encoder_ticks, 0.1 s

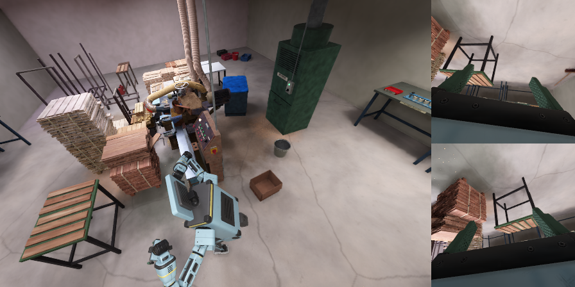R joints 148 50 -66 133 93 -107 82, 419 -202 348, 62 -1 -79, 0 100 -1, 110. L joints 128 71 -44 130 -89 107 -125, 428 337 351, 61 -1 -79, 0 100 0, 110. Torso joints 317. Base. Camera -133 568 1660, 7 -70 -71, -100 -2 -8
3727,2613,1301,3561,3109,836,2978,110,3500,2855,1551,3524,1040,3271,623,110,317,0,0,2048

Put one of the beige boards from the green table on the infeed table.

3727,2613,1301,3562,3109,836,2979,110,3500,2855,1551,3524,1040,3271,624,110,317,63,-3,2036
